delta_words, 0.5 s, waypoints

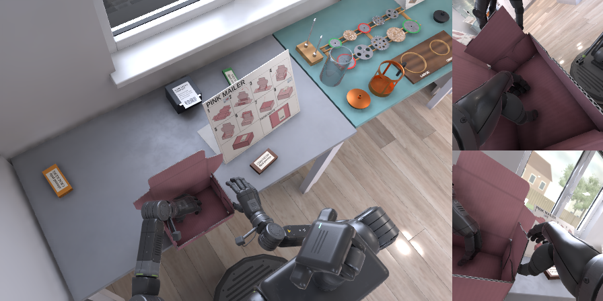R 82 1312 479, -44 73 52, -22 -65 73, 68, tips 15 6 125, 21 89 125, 4 89 125, -12 90 121, -27 90 109. L -75 1411 427, 0 100 0, -84 0 -54, 50, tips 15 -14 124, 21 -79 125, 4 -80 125, -13 -80 121, -27 -82 109. Base. Camera 1428, 4 89 45, 100 -5 0

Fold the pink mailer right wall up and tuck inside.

R left 3 down 24 near 45 tipaway 1 cw 2 tipright 13 open 3t501498499i500501500m499500500l500502500 L down 9 near 2 tipaway 0 close 1t498500501i500499500m500501501r500501500l500500500 B500500500
